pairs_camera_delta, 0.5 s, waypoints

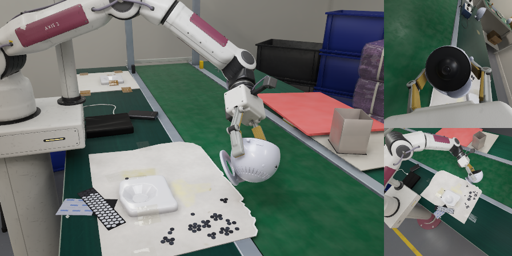R 139 73 758, 5 86 -51, -65 -36 -67, 114. Camera 481, 1 -92 -39

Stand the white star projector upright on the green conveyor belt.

position x=+61 y=+9 z=+0 rotation rx=-6.1 ry=+13.0 rz=-21.4 grip=-15
